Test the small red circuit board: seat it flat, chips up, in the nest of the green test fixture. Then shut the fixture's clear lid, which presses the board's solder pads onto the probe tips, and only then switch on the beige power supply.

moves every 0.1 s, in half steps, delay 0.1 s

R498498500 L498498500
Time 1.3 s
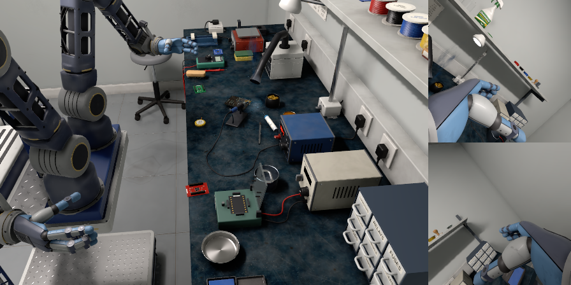C539 R431623349586497551551499414081t513490603i518589604m503590605r489590602e382562395 L465617519533488407406500466080t513510603i518411604m503411605r489410602e394562514

Lm500501500
Li498500500m500516499r500509501
Li496500500m500537488r500536496
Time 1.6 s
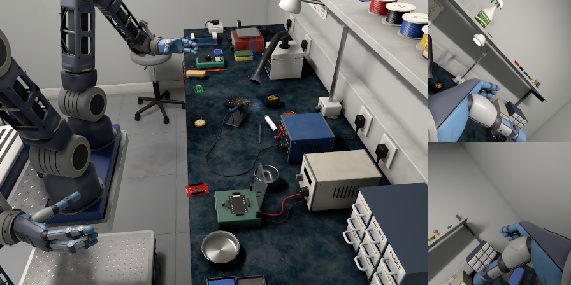C539 R431623349586497551551499414081t513490603i518589604m503590605r489590602e383562395 L465617519534488407406500466080t513510603i518411604m503412605r489410602e394562514

Li496500500m501546468r502553473
Li497500500m502534463r502543457
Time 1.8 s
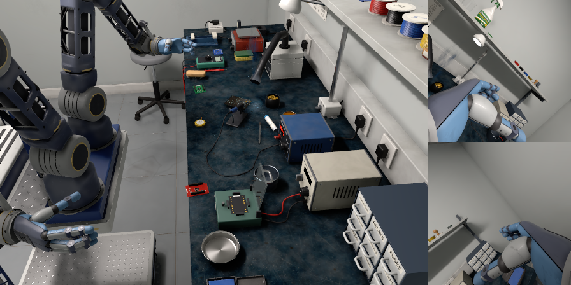C539 R431623349586497551551499414081t513490603i518589604m503590605r489590602e383562395 L465617519534488407406500466072t513510603i515411604m503439599r489436601e394562514

Lr502519463
hold
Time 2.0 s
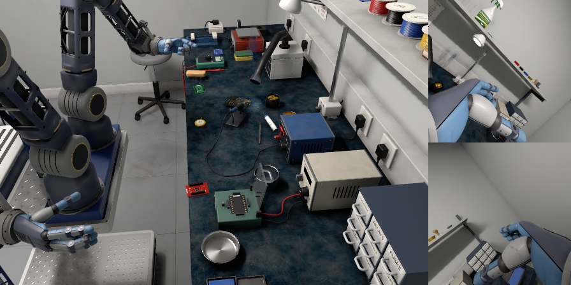C539 R431623349586497551551499414081t513490603i518589604m503590605r489590602e383562395 L465617519534488407406500466061t513510603i513411604m505463569r491467564e394562514

Lm500501494r500501494
Lm500500496r500500496
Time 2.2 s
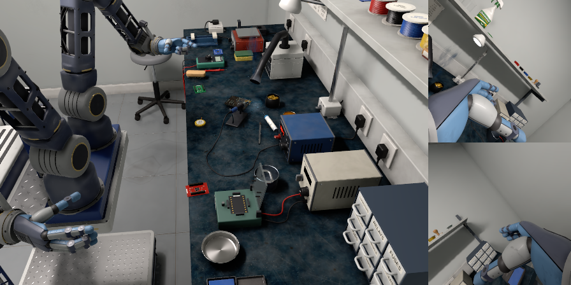C539 R431623349586497551551499414081t513490603i518589604m503590605r489590602e383562395 L465617519534488407406500466060t513511603i513411604m505464566r491467559e394562514

Rm500499500 Lr500499497
Ri498500500m500484499r500491501
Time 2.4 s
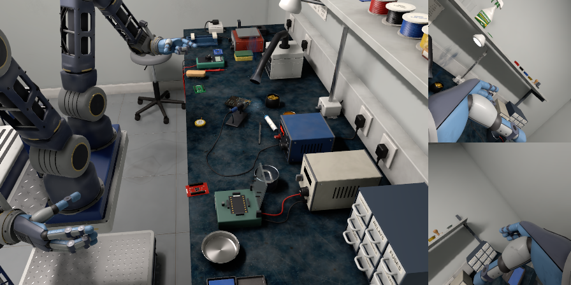C539 R431623349586497551551499414081t513490603i518589604m503589605r489590602e383562395 L465617519534488407406500466061t513511603i513411604m505463563r491467556e394562514

Ri496500500m500463488r500464495
Ri496500500m501453468r502447472
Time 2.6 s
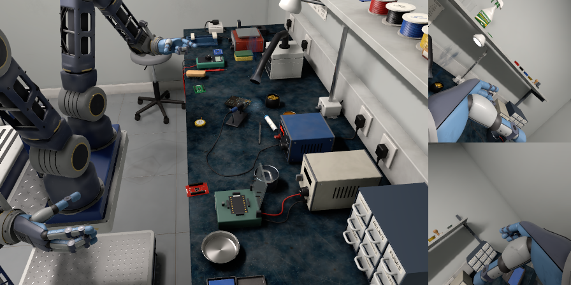C539 R431623349586497551551499414081t513490603i517589604m503579605r489583603e383562395 L465617519534488407406500466061t513511603i513411604m505463563r491466556e394562514

Ri497500500m502466463r502458456
Rr502482465
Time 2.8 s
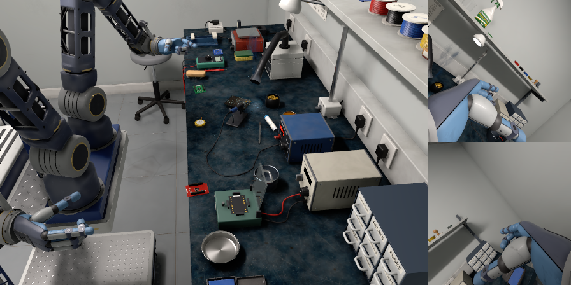C539 R431623349586497551551499414064t513490603i514589604m504544584r490542586e383562395 L465617519534488407406500466061t513511603i513411604m505463563r491466556e394562514

Rr501497483
Rm500499495r500499494
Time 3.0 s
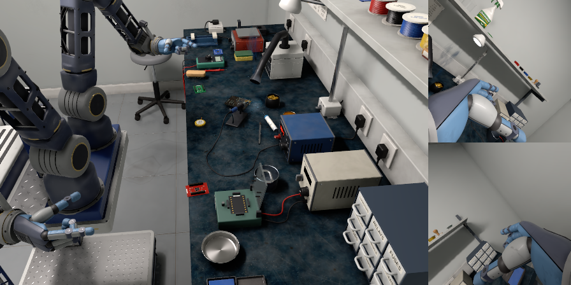C539 R431623349586497551551499414061t513489603i513589604m505537567r491534562e383562395 L465617519534488407406500466061t513511603i513411604m505463563r491466556e394562514

Rm500500496r500500495 Lt500499500i500501500
L506504498500498504500t500488501i500511501
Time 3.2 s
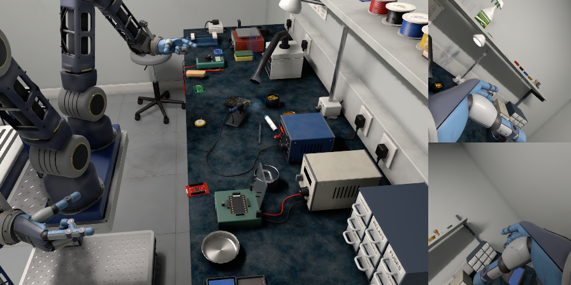C539 R431623349586497551551499414061t513489603i513589604m505537564r492533557e383562395 L465617519534488407406500466060t513510603i513412604m505463563r491466556e394562514

L516512492502496510500t500486501i500514501
L530522486504494520500t500493502i500507502r500500499
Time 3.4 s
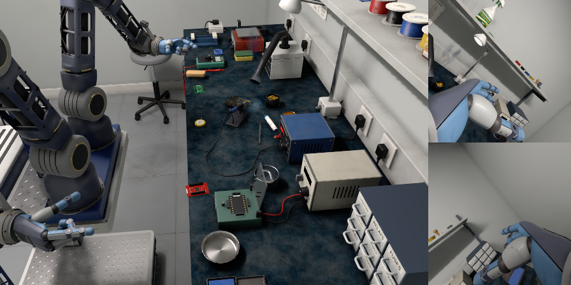C539 R431623349586497551551499414061t513489603i513589604m505537563r491534556e383562395 L466618519535489407406498465050t513504604i513419605m505463563r491466556e394562514

L546530480506490528500t500483500i500516500m500500498r500500498
L554534478506488532500t500494500i500506500m500500499r500500499
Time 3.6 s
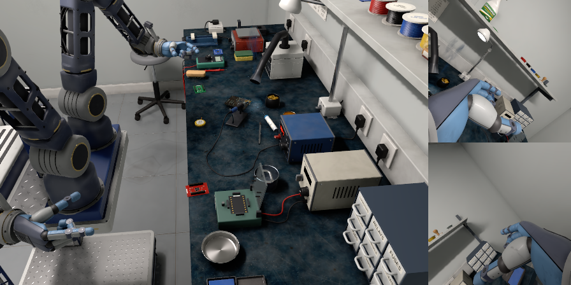C539 R431623349586497551551499414061t513489603i513589604m505537563r491534556e382562395 L470621517538494408408490463043t513499605i513423606m505463563r491466555e395561513

L554536476506488532500t501485499i501515499m500500498r500500499
L554536476508488532500t500505499i500494499m500500501r500500501
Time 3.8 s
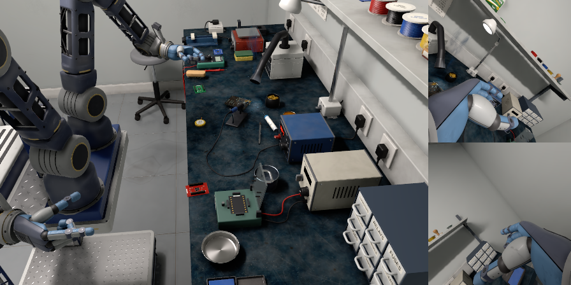C539 R431623349586497551551499414061t513489603i513589604m505537563r491534556e383562395 L477625515543500410412479458030t513490605i513432606m505463561r491466554e395561510

L554536474510488534500
L552538470510488534500
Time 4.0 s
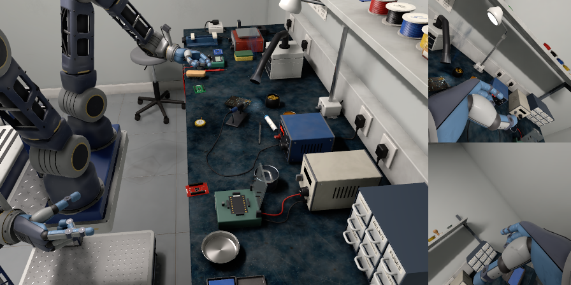C539 R431623349586497551551499414061t513489603i513589604m505537563r491534556e383562395 L483630512546509412417470454029t513490605i513432606m505463562r491466555e396560508

L552538468510488532500
L550540466512488532500
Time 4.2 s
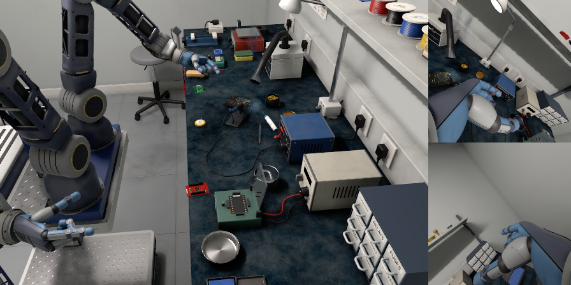C539 R431623349586497551551499414061t513489603i513589604m505537563r491534556e383562395 L489634508548518414423461449037t513494604i513427605m505463562r491466555e397560506

L548540462514488530500t500501500
L544540454516488530500
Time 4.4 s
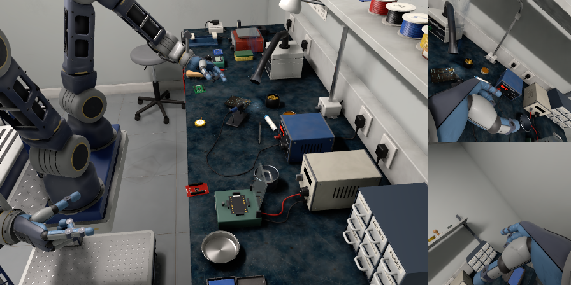C539 R431623349586497551551499414061t513489603i513589604m505537563r491534556e383562395 L495639505549528417430455444037t513495604i513426605m505463562r491466555e399560505

L538540450516488530500
L528542444518486526500
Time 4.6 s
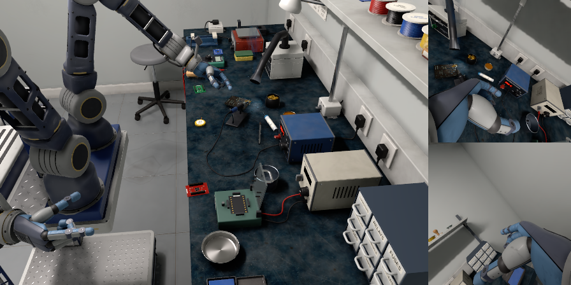C539 R431623349586497551551499414061t513489603i513589604m505537563r491534556e383562395 L500644499548538421438451438038t513496604i513426605m505463562r491466555e402561504

L518542440520486524500
L510540438520484522500
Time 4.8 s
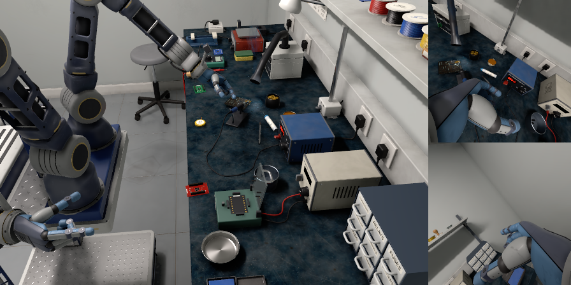C539 R431623349586497551551499414061t513489603i513589604m505537563r491534556e383562395 L503650493548548427447450432038t513496604i513426605m505463562r491466555e405561503

L504538434522484518500
L492540428522482516500
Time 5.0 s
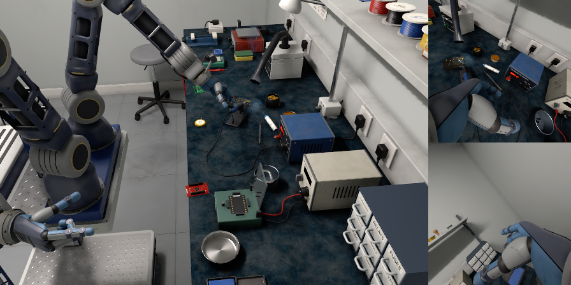C539 R431623349586497551551499414061t513489603i513589604m505537563r491534556e383562395 L505654486548557434455451425038t513496604i513426605m505463562r491466555e407562501

L478542422524480514500
L464542418526478510500
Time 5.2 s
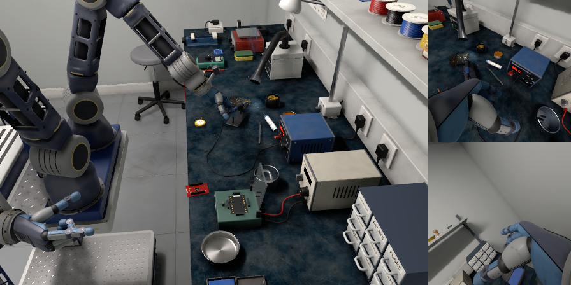C539 R431623349586497551551499414061t513489603i513589604m505537563r491534556e383562395 L503659478549566442463456418038t513496604i513426605m505463562r491466555e411563498

L454538418528476504500
L446532420526476500500
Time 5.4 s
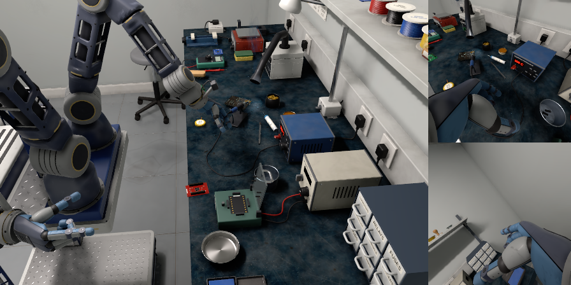C539 R431623349586497551551499414061t513489603i513589604m505537563r491534556e383562395 L499664469551573454472463411038t513496604i513426605m505463562r491466555e415564494

L436528424524474496500
L428528428524472494500
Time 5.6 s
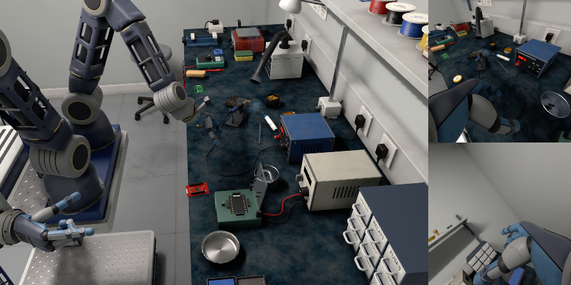C539 R431623349586497551551499414061t513489603i513589604m505537563r491534556e383562395 L493668460555576466480472406038t513496604i513426605m505463562r491466555e419565489

L422524432522472492500e548534432
L418522436520472490500
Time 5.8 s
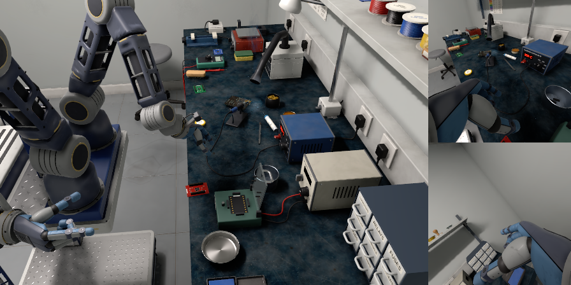C539 R431623349586497551551499414061t513489603i513589604m505537563r491534556e383562395 L485671452560577479490481402038t513496604i513426605m505463562r491466555e424568482

L416526442518472490500
L424536450518472492500
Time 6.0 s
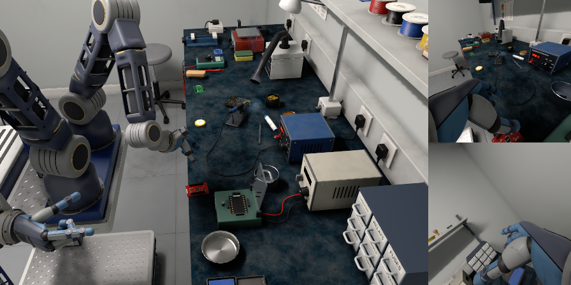C539 R431623349586497551551499414061t513489603i513589604m505537563r491534556e383562395 L476674446565576491500488401038t513496604i513426605m505463562r491466555e429572473

L450552464516474498500
L476560478512478502500
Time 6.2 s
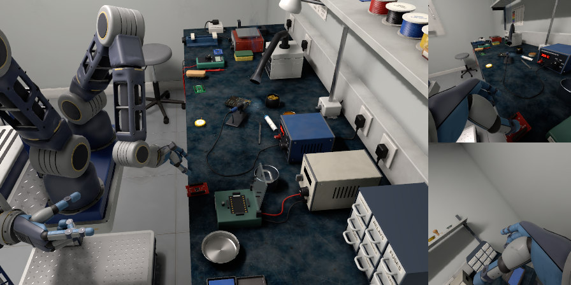C539 R431623349586497551551499414061t513489603i513589604m505537563r491534556e383562395 L468681440566574506512496401038t513496604i513426605m505463562r491466555e436582459

L492548492506486504500
L500530500502492504500
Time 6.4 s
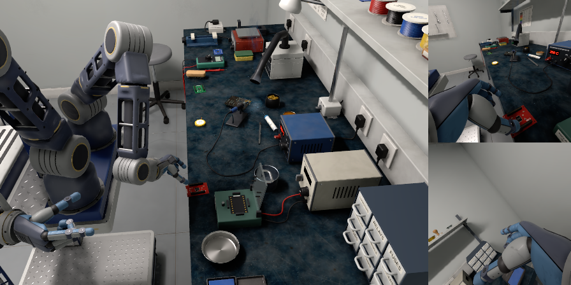C539 R431623349586497551551499414061t513489603i513589604m505537563r491534556e383562395 L467686439565575511518499402038t513496604i513426605m505463562r491466555e438586456

L500512502
hold
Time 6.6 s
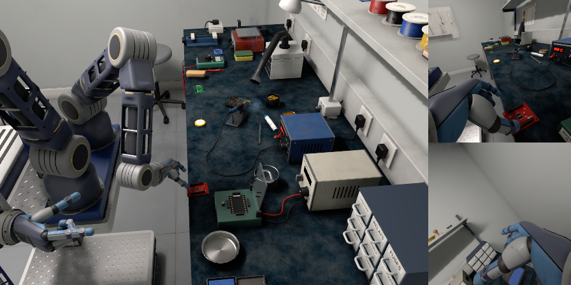C539 R431623349586497551551499414061t513489603i513589604m505537563r491534556e383562395 L467688439564576513520500402038t513496604i513426605m505463562r491466555e441589454

L498498500
hold
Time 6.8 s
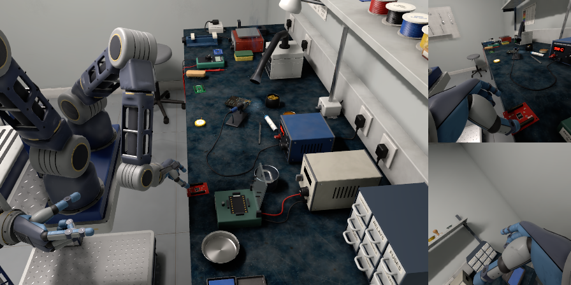C539 R431623349586497551551499414061t513489603i513589604m505537563r491534556e382562395 L467688439564576513520500402038t513496604i513426605m505463562r491466555e441589454

hold
hold
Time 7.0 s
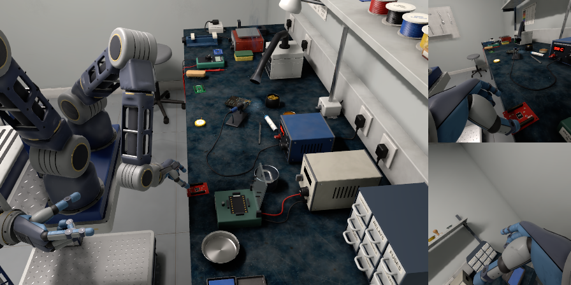C539 R431623349586497551551499414061t513489603i513589604m505537563r491534556e382562395 L467688439564576513520500402038t513496604i513426605m505463562r491466555e441589454

L498498502
L496496502
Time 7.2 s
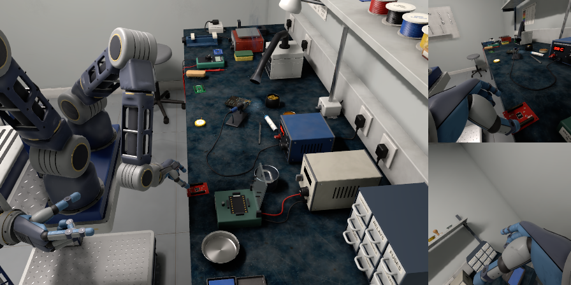C539 R431623349586497551551499414061t513489603i513589604m505537563r491534556e383562395 L467688439564576513520500402038t513496604i513426605m505463562r491466555e441589454

hold
hold
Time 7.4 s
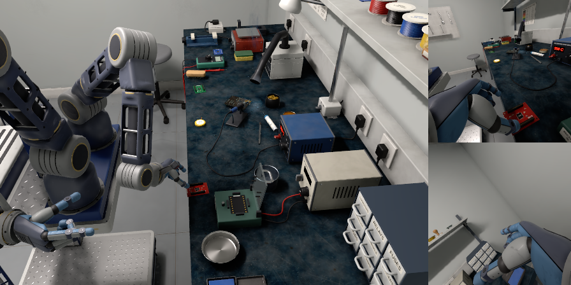C539 R431623349586497551551499414061t513489603i513589604m505537563r491534556e383562395 L467688439564576513520500402038t513496604i513426605m505463562r491466555e441589454

L506512500502500498500
L514524500502500496500
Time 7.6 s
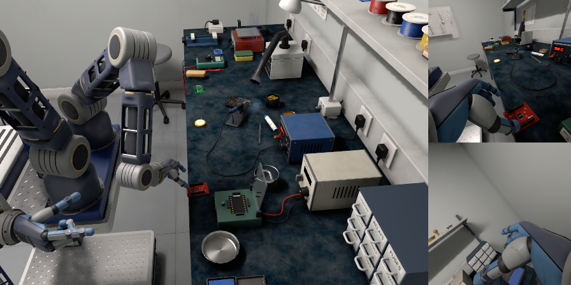C539 R431623349586497551551499414061t513489603i513589604m505537563r491534556e383562395 L467688439564576513520500402038t513496604i513426605m505463562r491466555e441589454

L520532500502500494500
L520536500500500494500
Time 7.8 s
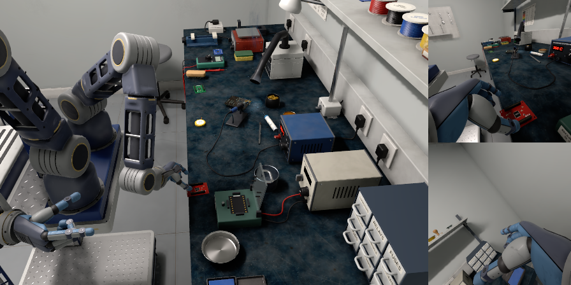C539 R431623349586497551551499414061t513489603i513589604m505537563r491534556e383562395 L470693439566574514520501402038t513496604i513426605m505463562r491466555e443593451

L514530502500500494500
L508522502
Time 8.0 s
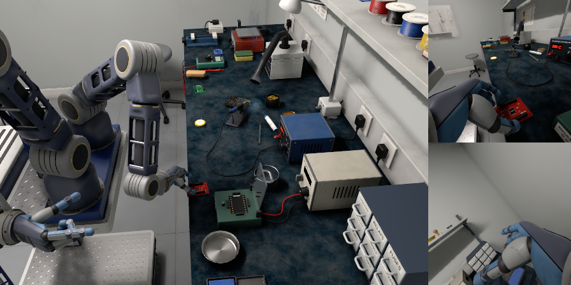C539 R431623349586497551551499414061t513489603i513589604m505537563r491534556e383562395 L472696439567573514520500402038t513496604i513426605m505463562r491466555e444595450

L506518500502502496500
L504514502
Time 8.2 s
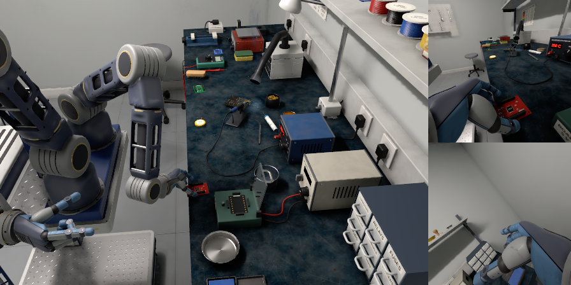C539 R431623349586497551551499414061t513489603i513589604m505537563r491534556e383562395 L473698439568572514520500402038t513496604i513426605m505463562r491466555e446598449

L500506502500500498500
hold
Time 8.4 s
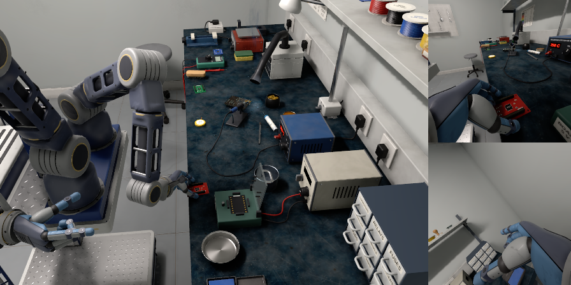C539 R431623349586497551551499414061t513489603i513589604m505537563r491534556e383562395 L473700440569571514519501402038t513496604i513426605m505463562r491466555e446599448

L498498500
hold
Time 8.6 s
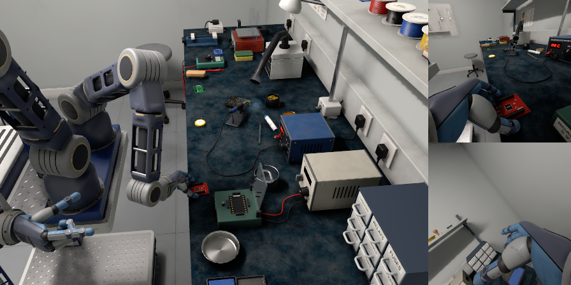C539 R431623349586497551551499414061t513489603i513589604m505537563r491534556e383562395 L474700440569571514519501402038t513496604i513426605m505463562r491466555e446600448

Lt500495500i500507500
hold
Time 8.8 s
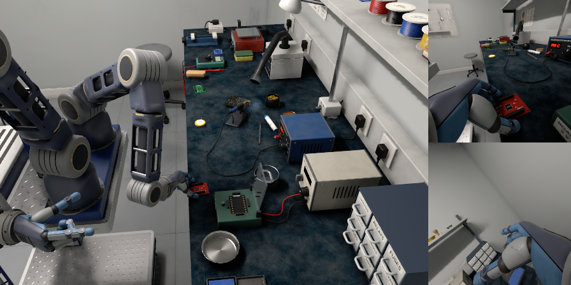C539 R431623349586497551551499414061t513489603i513589604m505537563r491534556e383562395 L474700440569571514519501402038t513496604i513427605m505463562r491466555e446600448

Lt500495500i500506500
Lt500496500i500505500
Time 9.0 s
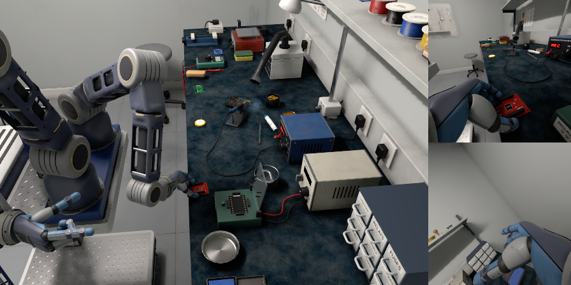C539 R431623349586497551551499414061t513489603i513589604m505537563r491534556e383562395 L474700440569571514519501402031t513492604i513432605m505463562r491466555e446600448

Lt500496500i500505500
Lt500496500i500505500
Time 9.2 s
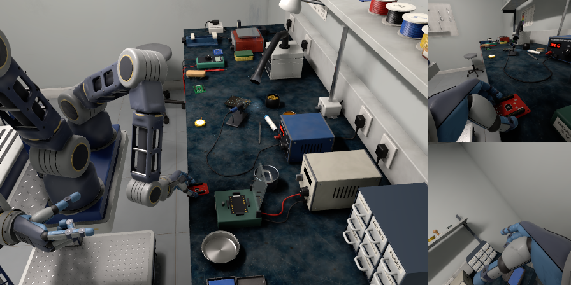C539 R431623349586497551551499414061t513489603i513589604m505537563r491534556e383562395 L474700440569571514519501402027t513489604i513435605m505463562r491466555e446600448

Lt499500500i500500501
Lt500494499i500506499m500500499r500500499
